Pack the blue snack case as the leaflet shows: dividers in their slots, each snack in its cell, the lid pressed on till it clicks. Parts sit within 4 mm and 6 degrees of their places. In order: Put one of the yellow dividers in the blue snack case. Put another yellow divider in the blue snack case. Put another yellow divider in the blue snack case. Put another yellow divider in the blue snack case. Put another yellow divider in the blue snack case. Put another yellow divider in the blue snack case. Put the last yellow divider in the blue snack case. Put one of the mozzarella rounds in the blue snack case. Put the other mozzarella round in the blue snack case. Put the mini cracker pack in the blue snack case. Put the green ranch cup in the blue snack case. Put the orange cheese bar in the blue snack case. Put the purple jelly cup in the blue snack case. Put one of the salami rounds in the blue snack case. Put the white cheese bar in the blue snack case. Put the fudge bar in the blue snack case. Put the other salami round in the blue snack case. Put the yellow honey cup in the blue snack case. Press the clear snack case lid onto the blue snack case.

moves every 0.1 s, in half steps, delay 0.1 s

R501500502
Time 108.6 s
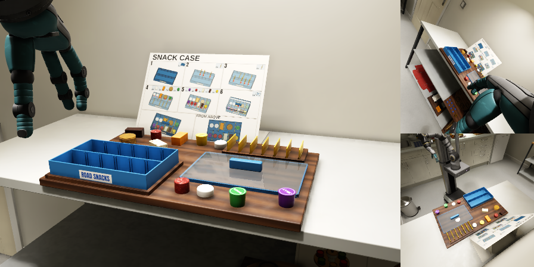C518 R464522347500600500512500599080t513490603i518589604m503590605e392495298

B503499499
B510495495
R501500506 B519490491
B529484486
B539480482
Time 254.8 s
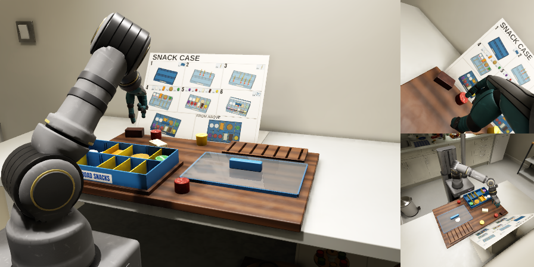C518 R458573530499600499536501593030t512510604i512568606m505536562e468515428

R553546568e511562558
R534552545e506548541
R516538523
R508518509
hold
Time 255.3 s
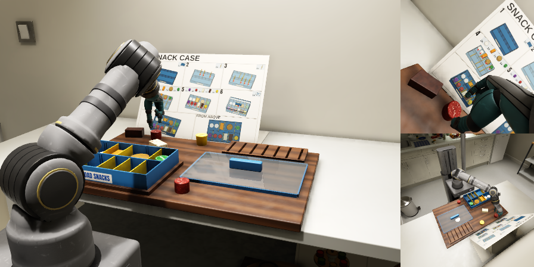C518 R465581539500600500536500593030t512510604i512568606m505536562e470524437

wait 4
R500498500
hold
hold
hold
R500514497
R500530497t501504500i501497500
R500540497t501506500i501495500
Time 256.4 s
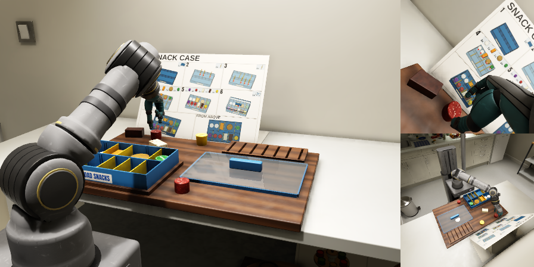C518 R465582539500600500536500593030t512510604i512568606m505536562e470524437

R500540500i500495500
R500528500t500505500i500495500
Rt500504500i500494500
Ri500494500
R501500499t500504500i500494500
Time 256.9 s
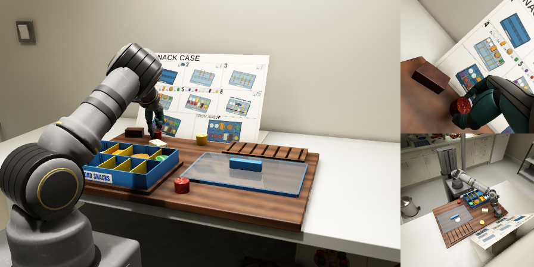C518 R465588539500600500536500593019t513517604i513561606m505536562e470526437

Rt500502500i500496499
Rt500506499i501493498m500500499
Rt500510498i501489497m500500497
Rt500511498
Rt501512498i501489498m500500497
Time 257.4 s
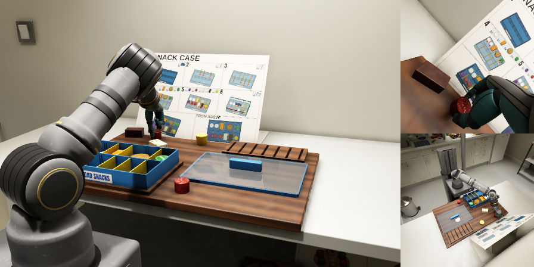C518 R465588539500600500536500593018t512517604i512559605m505537560e470525437

Rm500500497
R500484500
R500456500m500500497
R496428490
R488412473
R473416448m500500498e496446452
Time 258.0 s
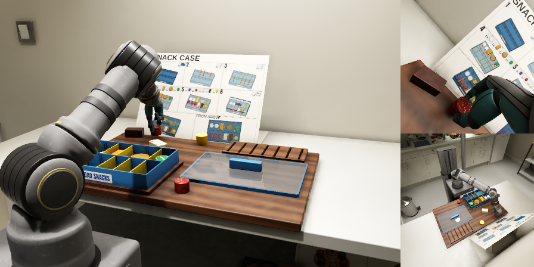C518 R465583539500600500536500593017t513518605i512559606m505537556e469524436

R457438422e493434432
R446462402e487426419
R439482389m500501498e473424410
R435492382e457426405
R434498381e443432402
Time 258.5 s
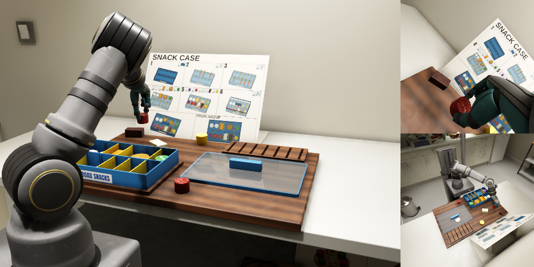C518 R455570521500600501536499593018t513518605i512559606m505537553e465507418

R437500384e429440402
R441504391e432454408
R444508394e468474417
R442508392496502501500e515494425
R441504388
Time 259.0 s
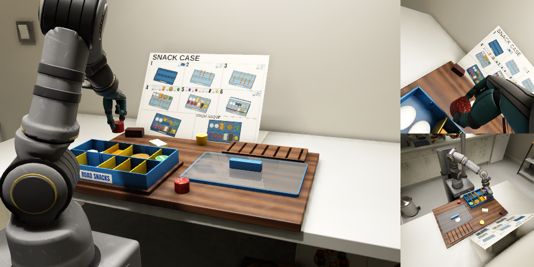C518 R441571498500600501536499593018t513518605i512559606m505538552e456498399

R441500388
R444504394500500500500
R454514411e548520466
R465524434e539518486
R480522461
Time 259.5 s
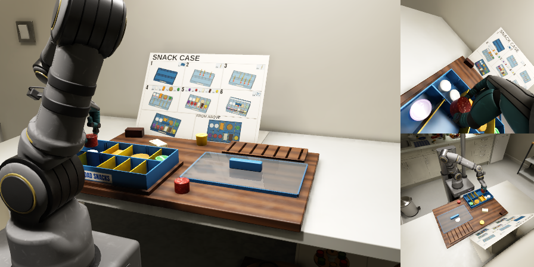C518 R431572477500600501537500593018t513518605i512559606m505538552e465501390

hold
hold
hold
hold
R500502503
R500510503e504500510
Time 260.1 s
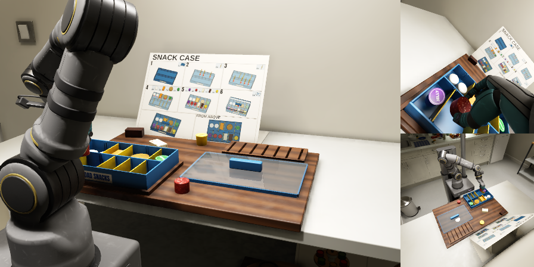C518 R428575472500600500537500593018t513518605i512559606m505538552e468502389

R500530503e501500518
R501550501e488494522
R501560501
R500558500
R501540499
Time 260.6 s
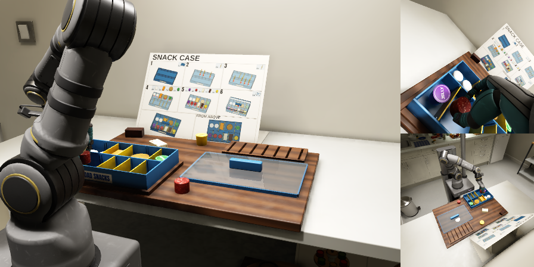C518 R428582473500600500537500593018t513518605i512559606m505538552e466501393

hold
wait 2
R501500501
hold
Rt500506499i501494499
R501502501t499500500i500499500
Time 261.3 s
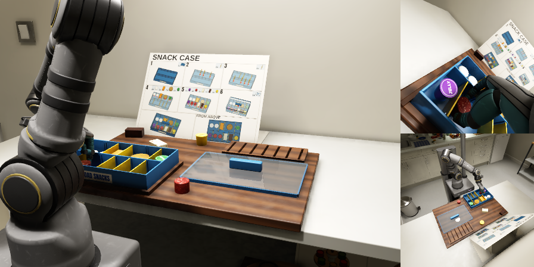C518 R428587473500600500537500593018t513518605i512559606m505538552e463500394

Rt500499500i500501500
Rt500498500i500502500
Rt500498500i500502500
Rt500497500i500503500
Rt500496500i500505500m500499504
Rt500499500i500504500m500500505
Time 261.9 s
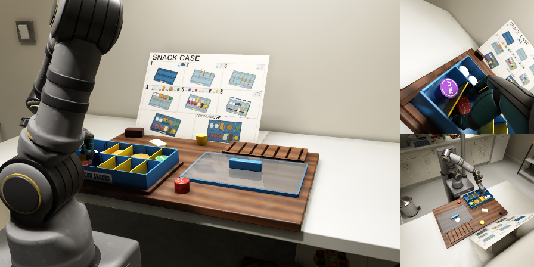C518 R428587473500600500537500593024t512513605i512563606m505537553e462500394

Rm500500506
Rm500500505
R501500501m500500504
Rm500499503
Ri500499500m500500502
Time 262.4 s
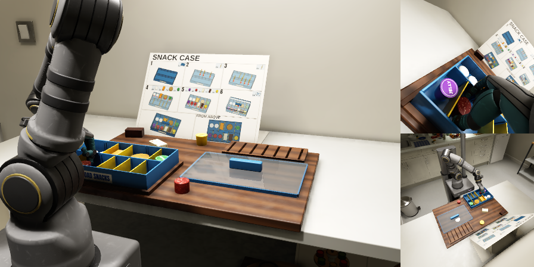C518 R428587473500600500537500593025t512513605i512566606m505537560e462500394

hold
Rm500500501
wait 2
R503468500
R505438506500502500500t500499500i500502500
R522420523497512497500
R543424548495522494500
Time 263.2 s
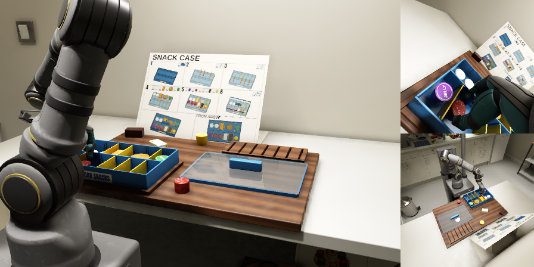C518 R429580474500600500538500592026t512513605i512566606m505536562e467502393

R562448574492530491500
R575470588492532491500
R573488583495528491500e401470541
R562494568496522493500e392476534
R549492555500518494500e431488535
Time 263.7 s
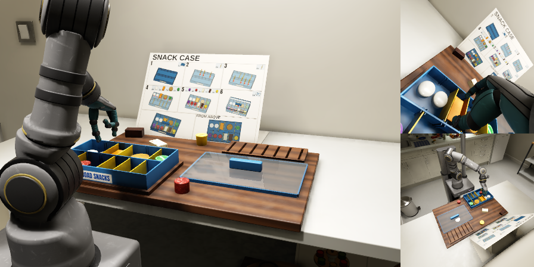C518 R442573489505600493556503583026t512513605i512567606m505536562e452497400

R544492552500516494500e490506545
R552494561500520494500e542522568
R570500580496526493500
R582508593493532490500
R588516599493534490500
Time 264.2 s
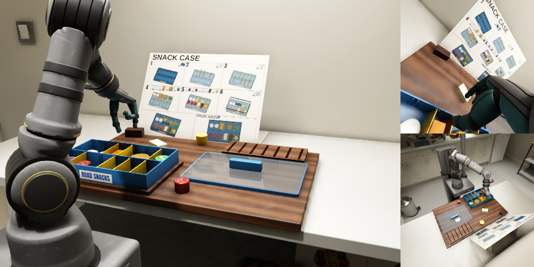C518 R452571501507599491567502574026t512513605i512567606m505536562e455500410

R577530587493532490500
R562546568495528491500
R540546545496520493500
R522532523
hold
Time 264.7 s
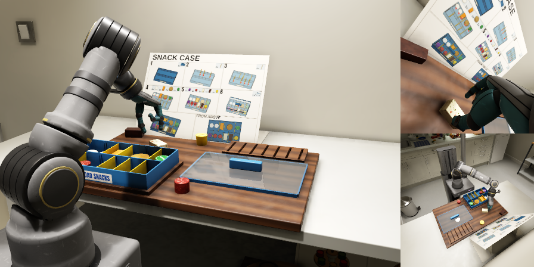C518 R466579517510598484581501559026t512513605i512567606m505536562e461514433

R503502500501502499500
hold
hold
R501514499
R500530497t500503500i500497500
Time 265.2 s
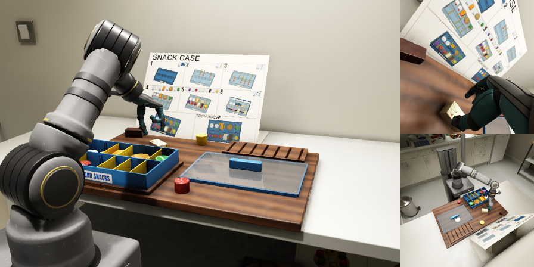C518 R466580517511598484582500558026t512513605i512567606m505536562e461515433

R500542497t500506500i500494500e510514507
R501540499i500494500
R503528500t500505500i500493500
Rt500505500i500493500
Ri500493500
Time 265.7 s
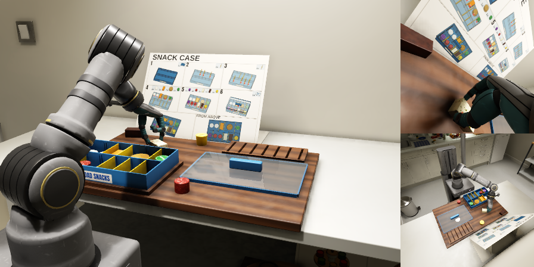C518 R466587516511598484582500558016t512519605i512559606m505536562e463517434

Rt501501499i501496499
Rt501505499i501492498m500500499
Rt502510498i502489497m500500497
Rt501512498i501489497
Rt501513497i501488497m500500497
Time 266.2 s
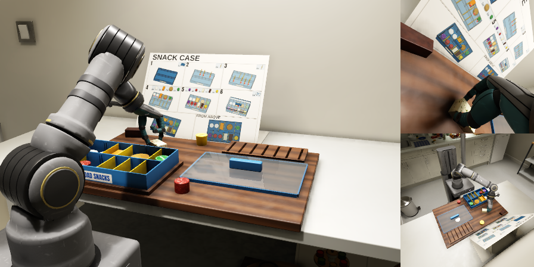C518 R466587516511598484582500558015t513519605i513557606m505537560e463517434

Rm500500497
hold
R501482499t501511498i502488497m500500497
R501450499
R500424494506508500500
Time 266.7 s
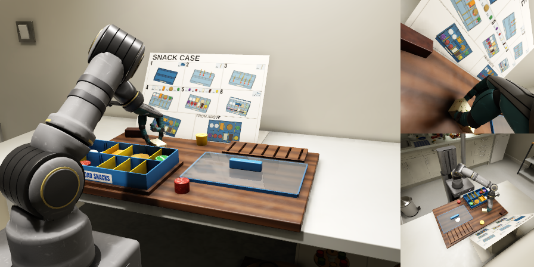C518 R466586516511598484582500558015t513519604i512557606m506537556e463517434

R495412486510520502500t501512497m500500498
R490418469517532503500
R484432449521538502500e482456451
R479452432524542502500m500501498
R475470419521542502500
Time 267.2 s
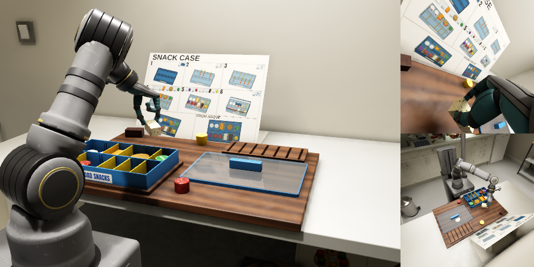C518 R464569509507600495592495540015t513519604i513557606m506537554e458508425

R473482413523544503500
R471492411523544503500
R471496411523544503500
R471498411523544503500
R471498411523544503500
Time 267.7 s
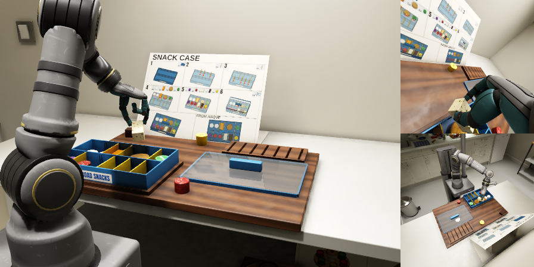C518 R458567492506599510599493508015t513519604i513557606m506538553e447498410

R473500410523544503500
R473502410520544503500
R470502410521544505500
R473504416520542503500
R474510423520538503500e417516430
